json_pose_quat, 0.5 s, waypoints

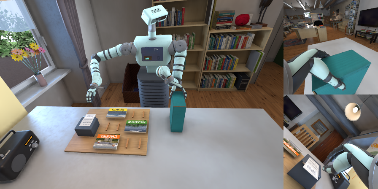R 562 -413 915, 70 3 -72, 72 4 70, 23, tips 12 22 105, 18 57 105, 4 57 106. L 546 204 961, 64 2 -77, 5 -100 1, 76, tips 13 8 104, 18 -80 105, 3 -80 105. Base. Camera 1267 132 1494, -80 -18 -57, -17 98 -8
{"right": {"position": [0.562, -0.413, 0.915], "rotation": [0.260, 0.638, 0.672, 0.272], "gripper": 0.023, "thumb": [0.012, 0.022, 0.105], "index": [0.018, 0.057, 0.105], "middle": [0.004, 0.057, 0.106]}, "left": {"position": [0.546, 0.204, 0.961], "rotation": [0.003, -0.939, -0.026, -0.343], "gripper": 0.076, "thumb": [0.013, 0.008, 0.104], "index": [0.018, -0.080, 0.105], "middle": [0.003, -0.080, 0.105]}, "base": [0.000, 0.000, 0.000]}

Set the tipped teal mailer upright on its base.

{"right": {"position": [0.562, -0.412, 0.915], "thumb": [0.013, 0.022, 0.105]}, "left": {"position": [0.544, 0.250, 0.964], "rotation": [-0.095, -0.932, -0.061, -0.343], "gripper": 0.060, "thumb": [0.013, -0.006, 0.107], "index": [0.018, -0.068, 0.106], "middle": [0.003, -0.073, 0.105]}}
